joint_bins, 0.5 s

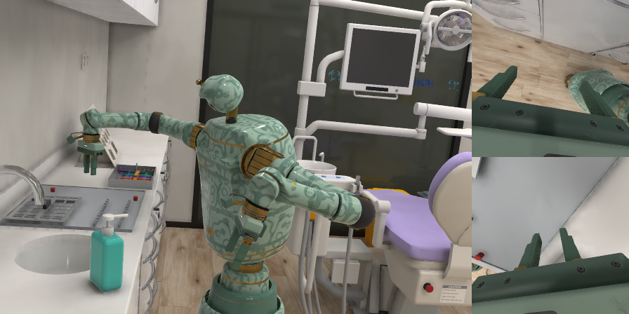R joints 113 79 -97 94 130 -113 27, 474 -495 87, 0 0 -100, 42 -91 0, 33. L joints -53 56 79 139 122 -104 28, 304 444 82, 32 -11 -94, -34 -94 0, 110. Torso joints 231. Base. Camera 924 1568 600, -46 -86 -19, -89 46 9

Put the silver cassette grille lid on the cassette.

117 64 134 98 129 134 103 76 128 128 128 128 128 128 128 255 128 128 128 128
